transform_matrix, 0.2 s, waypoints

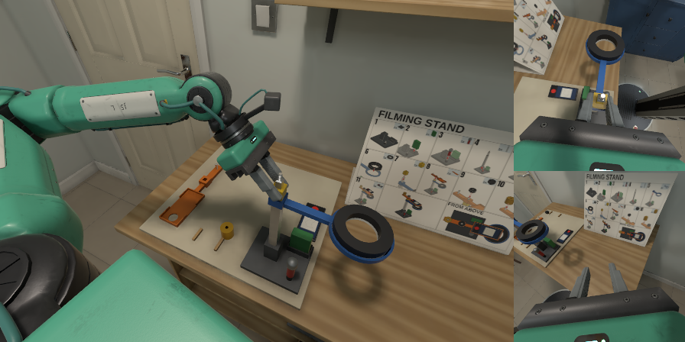R 441 -290 274, 55 56 -62, 71 -71 0, 36. L 408 195 262, 9 -64 -76, -99 -14 0, 23. Base. Head 34 42. Camera 121 47 600, 61 42 -67, 56 -83 0
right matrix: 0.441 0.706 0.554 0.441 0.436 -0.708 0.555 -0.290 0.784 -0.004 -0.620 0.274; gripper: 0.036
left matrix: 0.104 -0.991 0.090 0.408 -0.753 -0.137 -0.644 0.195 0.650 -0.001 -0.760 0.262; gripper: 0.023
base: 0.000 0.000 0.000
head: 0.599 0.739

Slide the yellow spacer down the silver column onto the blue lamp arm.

right matrix: 0.442 0.706 0.554 0.441 0.436 -0.708 0.555 -0.290 0.784 -0.004 -0.621 0.274
left matrix: 0.104 -0.991 0.089 0.408 -0.754 -0.137 -0.643 0.194 0.649 0.000 -0.761 0.261; gripper: 0.038
